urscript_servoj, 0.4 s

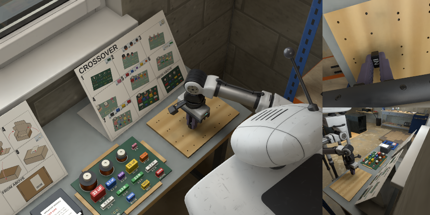R joints 85 88 -83 120 92 -97 -62, 622 -180 814, 1 0 -100, 99 11 0, 13. Torso joints 518. Base. Camera -130 546 2180, 50 -39 -77, -61 -79 0
servoj([1.4788, 1.5438, -1.4488, 2.0874, 1.6026, -1.6874, -1.0770])
rq_move(226)
set_torso([0.518])
set_base([0.000, 0.000, 0.0000])

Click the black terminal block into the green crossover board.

servoj([1.3722, 1.5809, -1.4205, 2.2420, 1.6695, -1.6820, -0.8113])
rq_move(255)
set_torso([0.517])
set_base([0.000, 0.000, 0.0001])
